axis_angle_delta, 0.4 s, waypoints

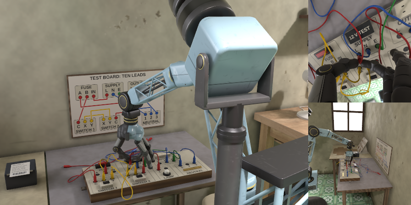R 627 87 908, 5 1 -100, -66 -75 -4, 4, tips 0 -15 159, 30 95 176, 0 12 161, -30 95 176. Camera -469 645 1519, 82 -51 -27, -53 -85 0

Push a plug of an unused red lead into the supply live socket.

position: -0.1 0.4 0.0; gripper: 0.0; thumb: 0.0 1.6 -1.0; index: 0.0 0.1 -0.1; middle: 0.0 -2.4 -1.7; ring: 0.0 0.1 0.0
